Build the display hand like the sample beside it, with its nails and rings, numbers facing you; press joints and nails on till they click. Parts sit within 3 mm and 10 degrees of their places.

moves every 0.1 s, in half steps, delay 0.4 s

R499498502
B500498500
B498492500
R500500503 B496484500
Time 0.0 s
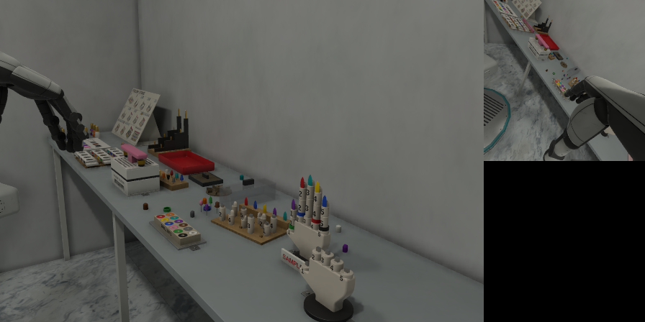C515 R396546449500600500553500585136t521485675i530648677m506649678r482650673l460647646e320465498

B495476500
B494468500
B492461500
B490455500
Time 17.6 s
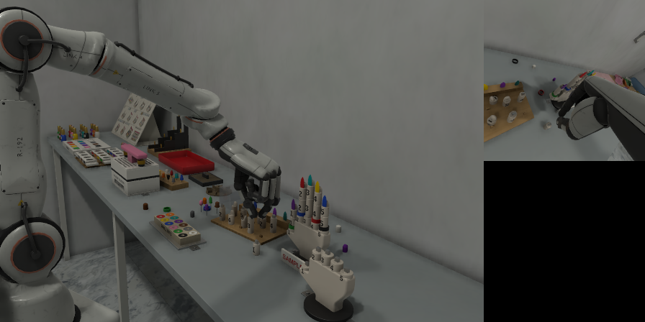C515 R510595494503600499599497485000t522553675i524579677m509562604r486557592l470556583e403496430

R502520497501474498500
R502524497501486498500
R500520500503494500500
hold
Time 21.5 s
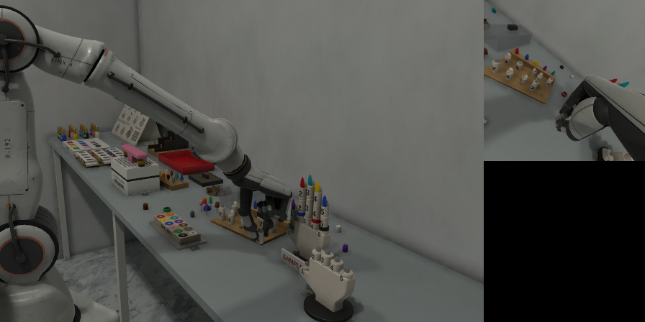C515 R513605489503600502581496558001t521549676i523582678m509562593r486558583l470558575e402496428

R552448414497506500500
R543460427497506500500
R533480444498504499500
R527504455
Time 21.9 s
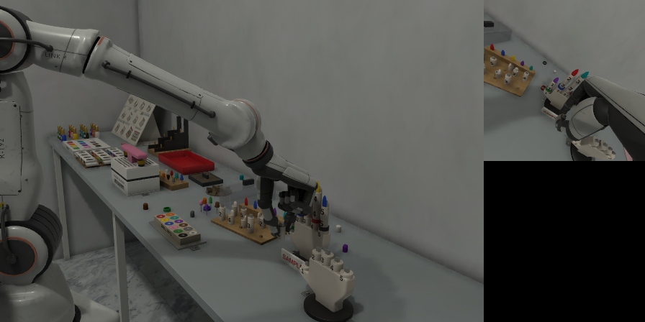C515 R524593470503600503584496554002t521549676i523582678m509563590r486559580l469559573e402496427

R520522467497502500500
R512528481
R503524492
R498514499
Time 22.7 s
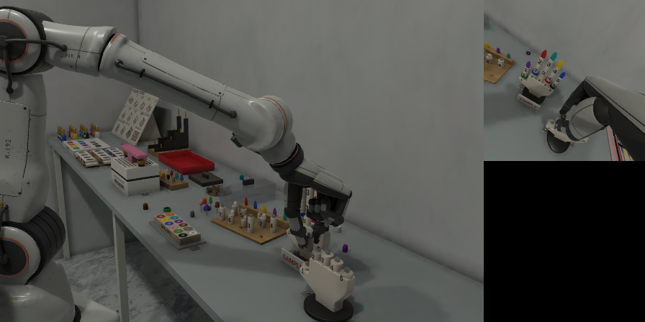C515 R535591452503600501586497551002t521549676i523582678m509564589r485560580l469559572e410496427

R498516503499500502500
R498520503t503519494r500501499
R499518502
R498516499
R498512499
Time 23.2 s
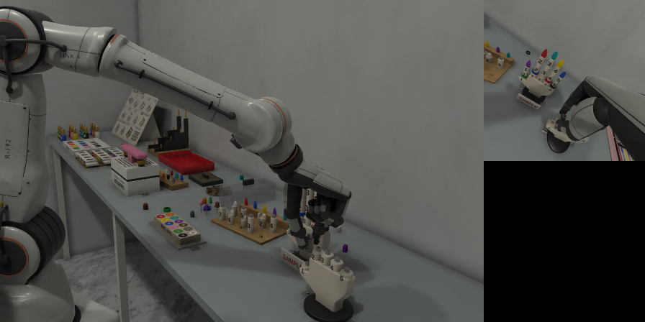C515 R535592452503600501586497551002t521549676i523582678m509564589r485560580l469559572e410496427

R500508500
R500508500
R497508500
R497506500
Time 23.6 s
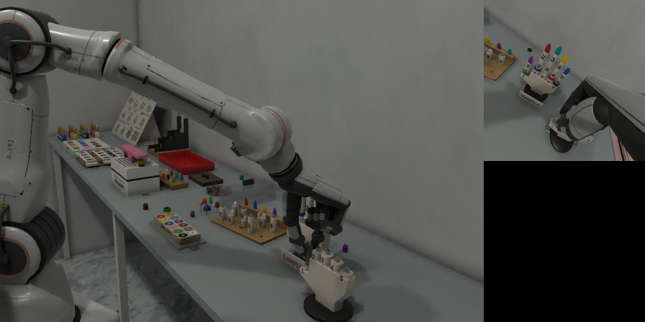C515 R535596452502600501586498551002t521549676i523582678m509564589r486561580l469559572e412497427

hold
hold
hold
R499508502t505527490i504474490
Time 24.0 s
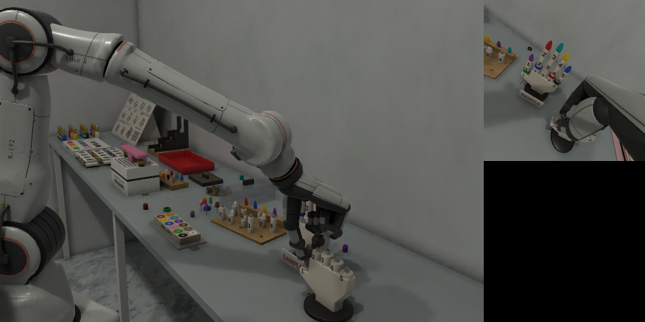C515 R535598452502600501586498551002t521549676i523582678m509564589r486561580l469559572e412497427

R497512500t505529489i505472489
R496516502
R496518502i503471488
R496520502499498502500
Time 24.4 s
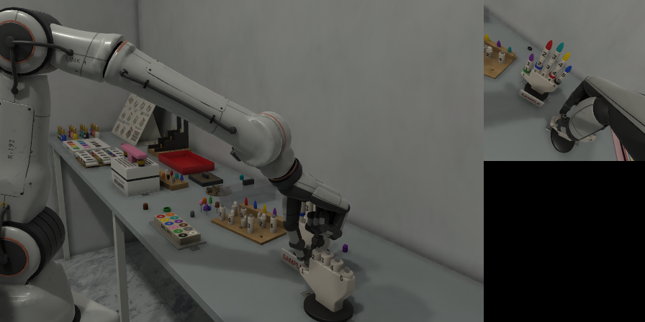C515 R535598452502600501586498551002t521550676i523582678m509564589r486561580l469559572e412497427

R497522500
R498524499t504527490
R498524499
R498522499
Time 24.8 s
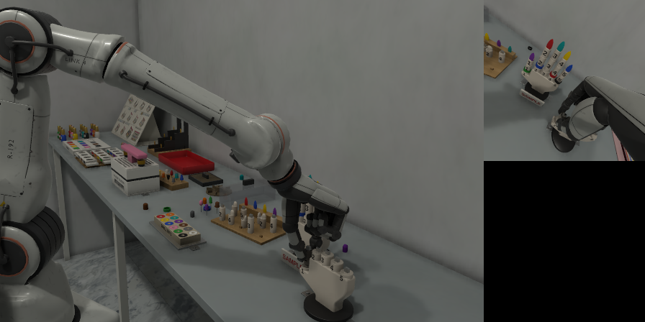C515 R535599452503600501586497551001t521551675i524583678m509564589r486561580l469559572e412497427

hold
R498516499
R500510500
R500504500
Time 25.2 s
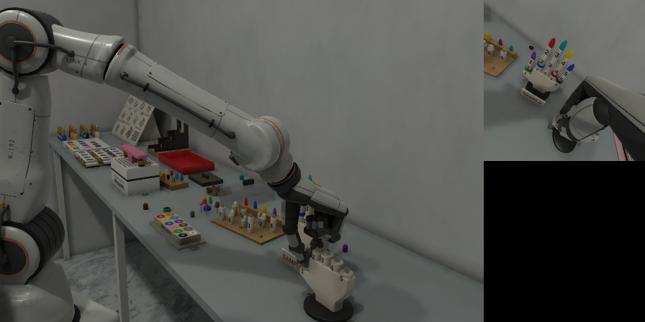C515 R535600452503600500586497551001t519551675i522582678m509564589r486561580l469559572e413497428

R500498500
hold
hold
Rt503520493i503479491
Rt503515496i502486495m500500501
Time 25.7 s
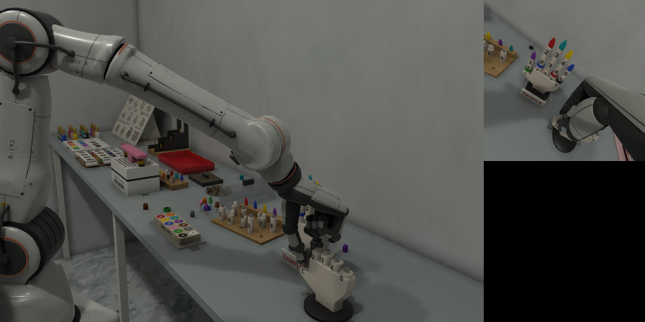C515 R535600452502600500586498551001t519551675i523582678m509564589r486561580l469559572e413497427

Rt503495502i499514503m500498504r500500501
Rt499460505i497548503m500499506r500500504l501499502
Rt499448502i497559499m500497511r500495507l501498504
Rt502451498i500545495m499499511r500498507l502496508
Rt503469494i502522495m499500509l501498509
Rt502484496m500501505r500500503
Rr500500503l500500504
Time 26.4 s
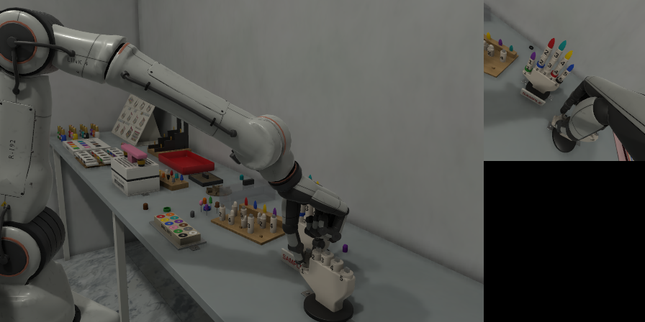C515 R535600452502600500586498551021t521539679i521601682m509563593r486561581l469559573e413497427

R500496500m500500501r500500503
R500482500r500500503
R498464499t500508502i500497501r500499503
R497438500t500513502i500492502
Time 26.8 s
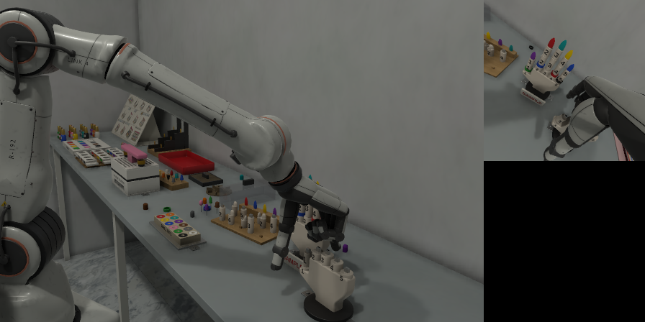C515 R535600452502600500586498551097t522487676i521648676m509562605r486558589l470555583e413497428

R499416502t500516501i500489502
R495408506t500511500i500489501
R488412516t500509500i500489500
R476422532500496500500t500511500i500490500
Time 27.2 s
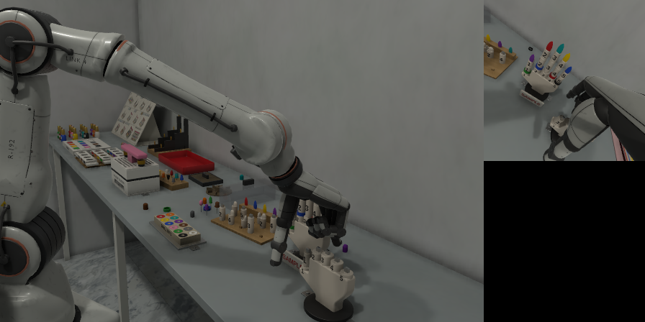C515 R535596452502600500586498551097t522486676i522648676m509562605r486557593l470555584e411497427

R462436546498494499500t500511500i500490500
R448454564498494499500t500510500i500490500
R437468578498492499500t500509499i500490499
R432490584497488498500t500508496i500490499
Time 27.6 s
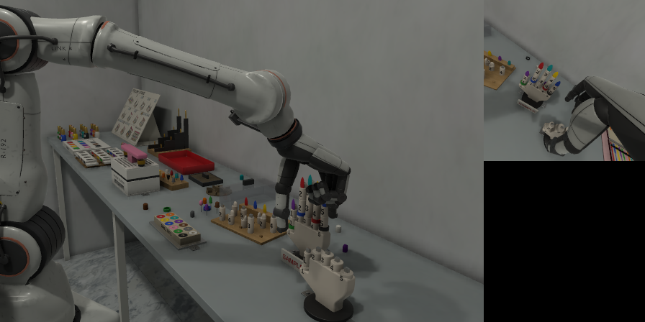C515 R534578454502600500586498551072t522504677i522632679m509562605r486557594l470555584e405496427

R429504589498486496500t500508491i500489490
R422522594498486496500t501509483i501488483
R420536597498486496500t500506487i501489481
R419544599498484496500t500503491i502490488
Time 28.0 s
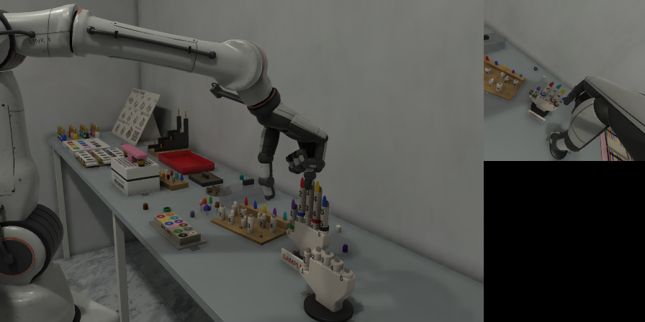C515 R523567467504600499583497555052t522517677i522619678m509562605r486557594l470555584e395496426

R419544599500484497500t501507494i501491496
R417542600500482497500t502511495i501497499
R420542600498482496500t500499500
R419544602499482494500t500504499i501493497m500500498r500500498l500501498
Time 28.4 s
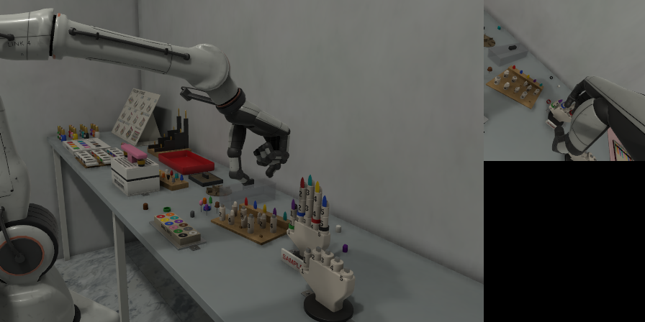C515 R507571487508600496577496564032t523529661i523602661m509562605r486557594l470555584e387497421

R417546600499482494500t500496499i500498500m500501500r500500501l500501500
R417544598498482496500t501501498i500499501m500500501r500500501l500500501
R417546600500484497500t501504499
R420544600500484497500t501512497i501491497m500500498r500501498l501500499
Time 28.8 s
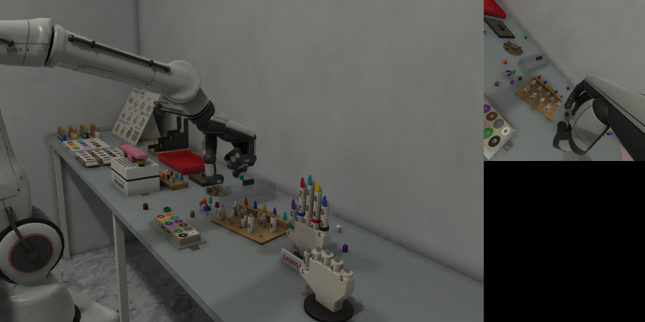C515 R490580509513599494569495573021t524536656i524596656m509562605r486557594l470555584e388497416

R417546600500484497500t500503500i500499500m500501500r500501500l501500500
R417546598500484497500t500504499i500496499m500500499r500500499l500500499
R420544597500486497500t500497501i499504501m500500502r500500501l500500501
R426542589498488499500
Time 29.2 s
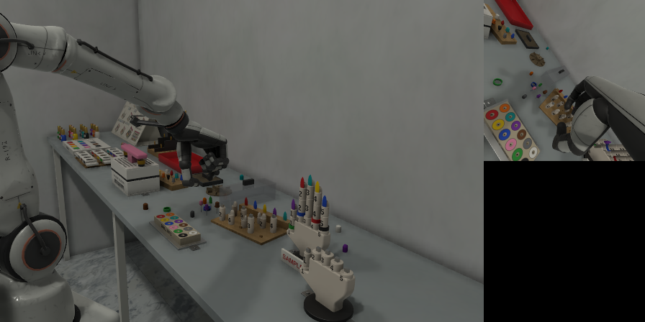C515 R472590530518598494559494581020t524536655i524594657m509562606r486557594l470555585e396496420

R431540583500490500500m500500501
R447536565501492498500
R465534546503494500500
R480532525502496501500
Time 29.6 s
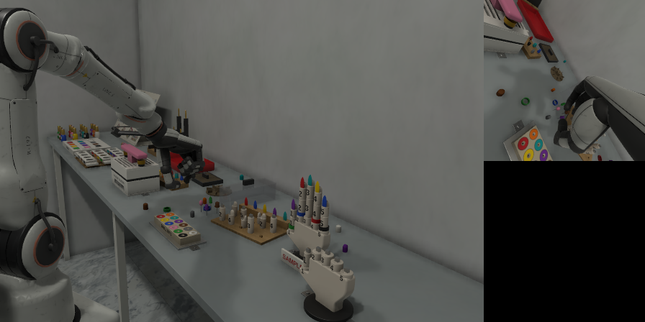C515 R457598549522597493550495586012t524542654i525590656m509562604r486557593l470556584e402496434

R493528509
R499516502
hold
R502500497
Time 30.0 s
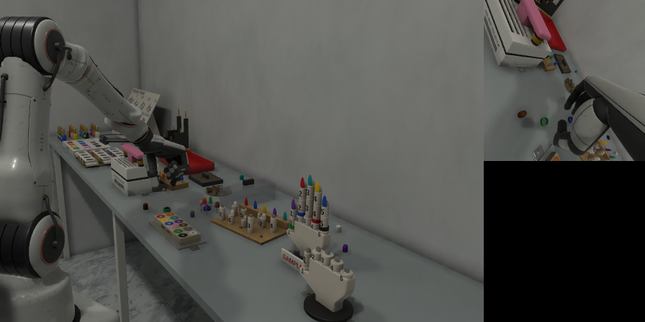C515 R443607567525597493544495589016t524540654i524593656m509562606r486557594l470556585e403499448

hold
hold
hold
hold
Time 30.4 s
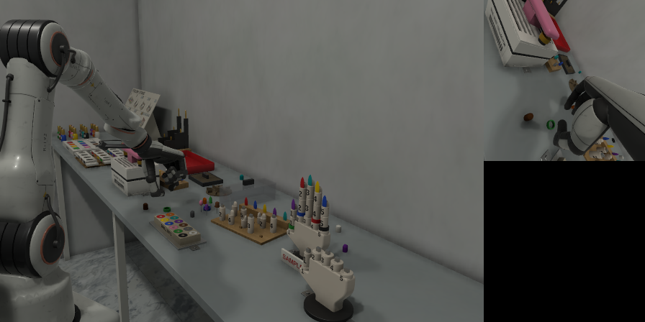C515 R441611569524597494544495590016t524540654i524593656m509562606r486557594l470556585e403499451

R502498497
hold
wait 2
R499508489
R498518483
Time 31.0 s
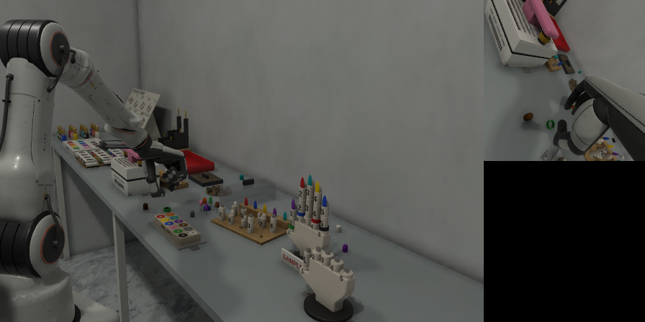C515 R442611568524597494544495590016t524540654i524593656m509562606r486557594l470556585e403499451

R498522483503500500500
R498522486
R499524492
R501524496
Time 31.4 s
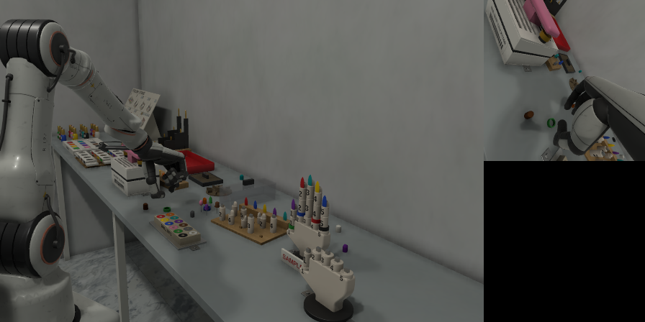C515 R442613567524597494544495590016t524540654i524593656m509562606r486557594l470556585e403499451

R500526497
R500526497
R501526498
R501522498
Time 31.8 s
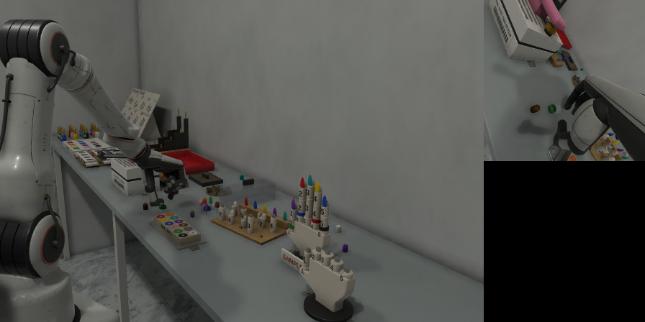C515 R441618565524597495544494590016t524540654i524593656m509562606r486557594l470556585e403499451

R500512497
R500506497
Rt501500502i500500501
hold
